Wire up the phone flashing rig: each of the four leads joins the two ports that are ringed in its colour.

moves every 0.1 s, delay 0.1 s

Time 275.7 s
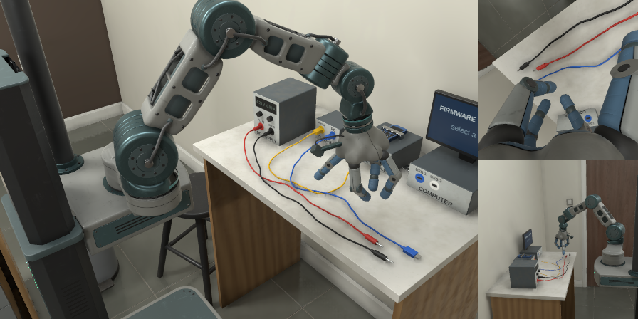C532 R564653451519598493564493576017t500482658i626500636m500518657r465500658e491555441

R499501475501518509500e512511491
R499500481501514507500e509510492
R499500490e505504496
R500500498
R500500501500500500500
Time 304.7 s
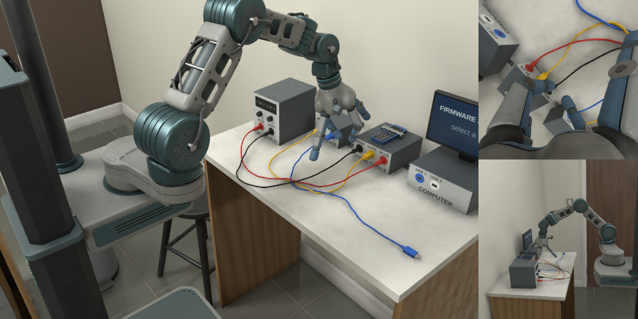C532 R562652515530595502436519575025t500478658i627500635m500522658r410500659e494558472

Rr525500506
Rr525500505
Rr525500503
Rr523500501
Rr517500499
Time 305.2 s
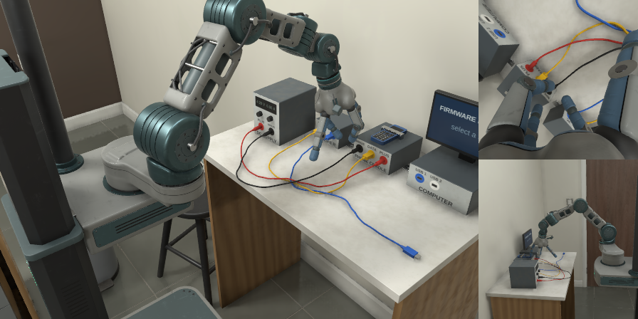C532 R562652515530595502437519575025t500478658i627500635m500522658r445500666e494558472

Rr512500498
R501500492502504499500r509500498
R504500478505511498500r509500497
R507500467508516497500r509500497
R508500464509517496500r508500497
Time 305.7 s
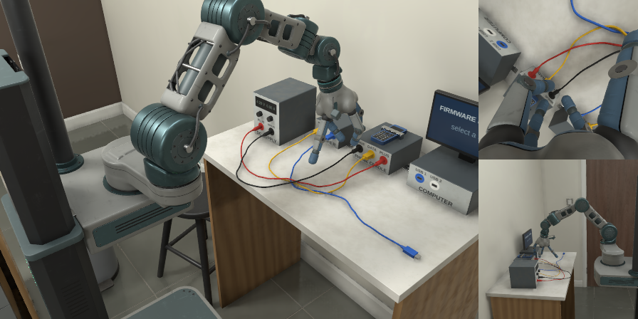C532 R564652508533594503448516584025t500478658i627500635m500522658r461500663e492557467

R508500465508517496500r508500496
R507501465508518497500r507500496e491500479
R508501465508518497500r506500496
R508500464508517497500
R508500465508517496500r502500499
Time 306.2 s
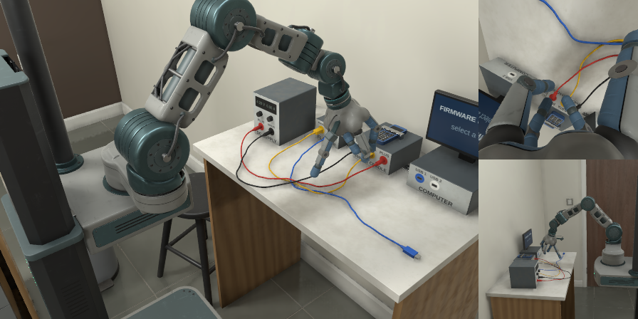C532 R568652489541591505478504597025t500478658i627500635m500522658r471500658e488556455

R508501464508518496500
R507501465508518498500
R508500466507517500500
R508500467505517502500
R508500468503517506500
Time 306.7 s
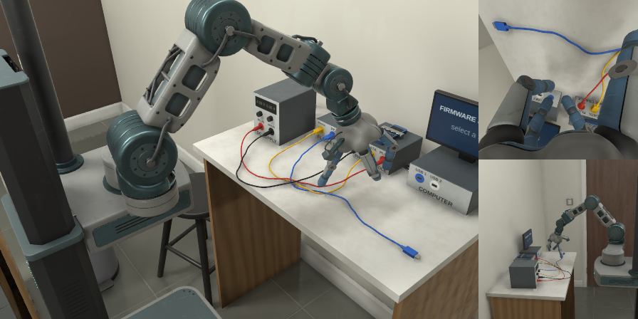C532 R573652471544590503510492599025t500478658i627500635m500522658r472500657e487555447

R508500469503517508500
R508500470503517509500
R508500470502518509500e514508493
R508500470502518509500e517511493
R508501469502517509500
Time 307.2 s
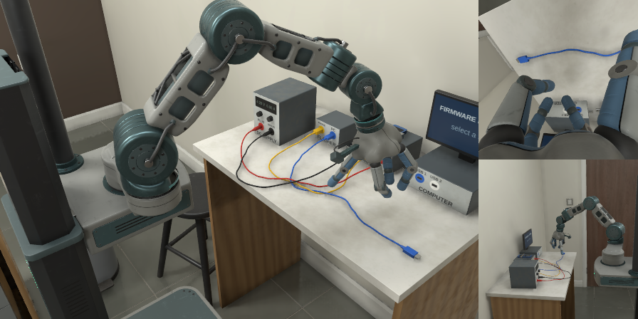C532 R576653454529596496542491590025t500478658i627500635m500522658r472500657e494558443

R508500469503517509500
R508500469503517509500
R508501470502517509500
R509501469502517509500
R509500469502517509500
